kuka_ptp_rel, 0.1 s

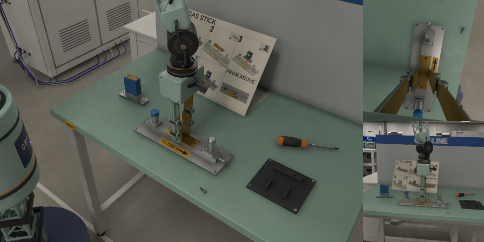R joints 7 41 123 0 16 41, 659 -77 934, 0 0 -100, -74 -67 0, 38. Torso joints 221. Camera 499 -928 1692, 14 76 -63, 98 -18 0

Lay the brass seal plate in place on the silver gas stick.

GRIP(53.7)
